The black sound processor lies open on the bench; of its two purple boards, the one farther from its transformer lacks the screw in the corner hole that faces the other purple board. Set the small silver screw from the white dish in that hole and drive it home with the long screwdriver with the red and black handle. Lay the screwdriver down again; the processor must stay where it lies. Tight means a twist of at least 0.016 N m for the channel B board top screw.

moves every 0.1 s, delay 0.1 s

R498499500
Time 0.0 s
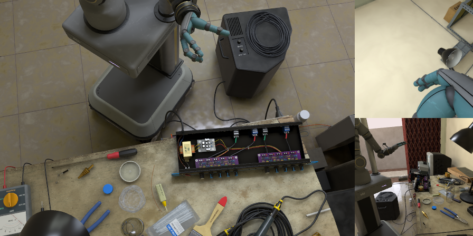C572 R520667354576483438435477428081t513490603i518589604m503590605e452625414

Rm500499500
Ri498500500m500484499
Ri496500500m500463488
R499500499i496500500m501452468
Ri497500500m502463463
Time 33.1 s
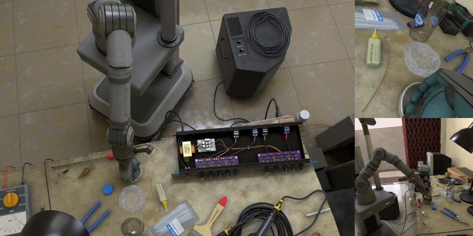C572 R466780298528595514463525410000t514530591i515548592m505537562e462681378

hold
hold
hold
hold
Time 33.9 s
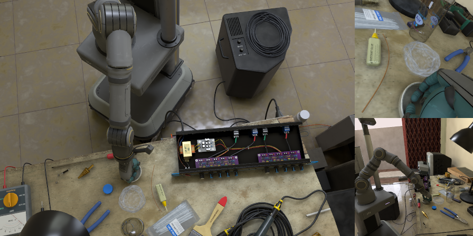C572 R466780298528595514463525410000t514530591i515549591m505537562e462681378

hold
hold
hold
hold
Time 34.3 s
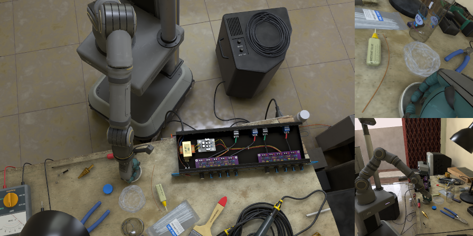C572 R466780298528595514463525410000t514530591i515549592m505537562e462681378

hold
hold
hold
hold
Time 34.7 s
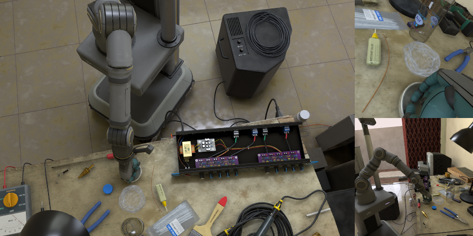C572 R466780298528595514463525410000t514530591i515549592m505537562e462681378

hold
Ri499502501
hold
Ri499502500
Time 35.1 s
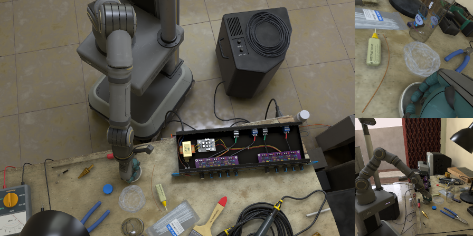C572 R466780298528595514463525410000t514530591i515549592m505537562e462681378

hold
hold
hold
Ri499501501
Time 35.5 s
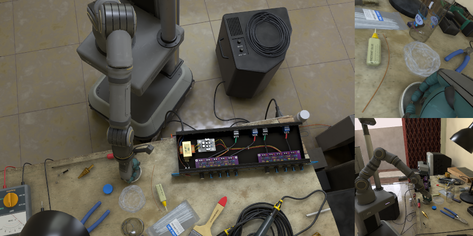C572 R466780298528595514463525410000t514530591i515549591m505537562e462681378

hold
hold
hold
hold
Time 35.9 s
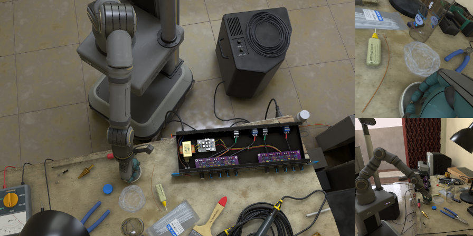C572 R466780298528595514463525410000t514530591i515549592m505537562e462681378

hold
hold
hold
Ri499500501
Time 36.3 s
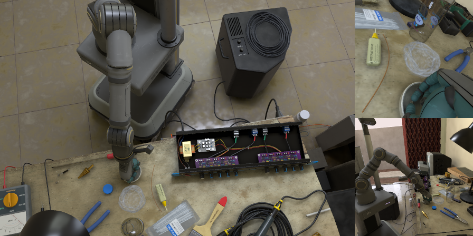C572 R466780298528595514463525410000t514530591i515549592m505537562e462681378

hold
hold
hold
hold
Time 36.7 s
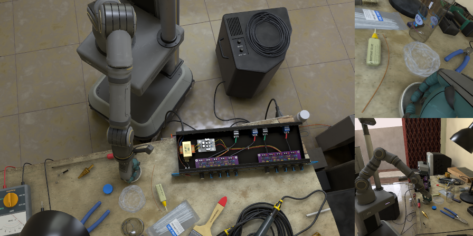C572 R466779297528595514463525410000t514530591i515549592m505537562e462681378

hold
hold
Ri500501500
hold
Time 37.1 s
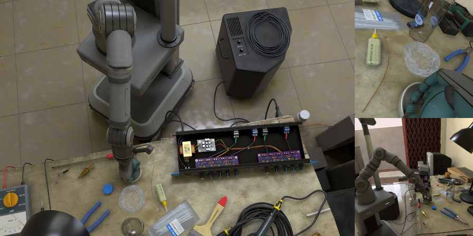C572 R466779297528595514463525410000t514530591i515549592m505537562e462681378

hold
Ri499501500
hold
hold
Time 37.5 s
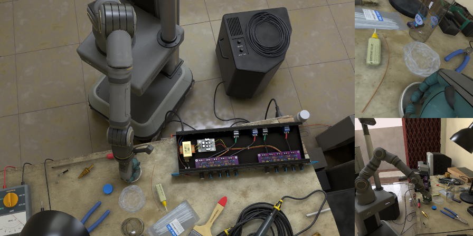C572 R466780298528595514463525410000t514530591i515549592m505537562e462681378

hold
hold
hold
hold
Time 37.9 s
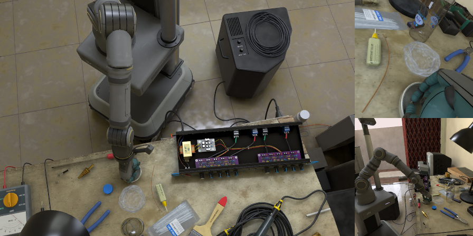C572 R466780298528595514463525410000t514530591i515549592m505537562e462681378

hold
hold
hold
hold
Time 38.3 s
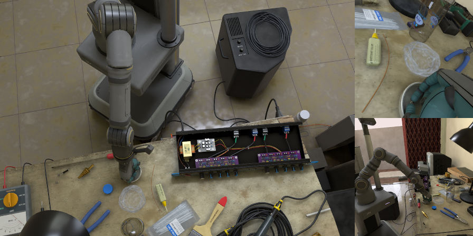C572 R466780298528595514463525410000t514530591i515549592m505537562e462681378

hold
hold
hold
hold
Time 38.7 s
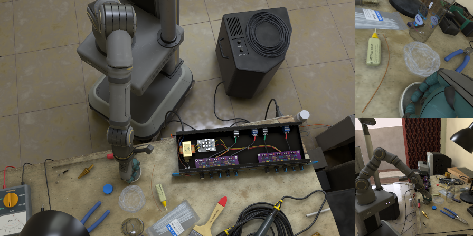C572 R466780298528595514463525410000t514530591i515549592m505537562e462681378

hold
hold
hold
hold
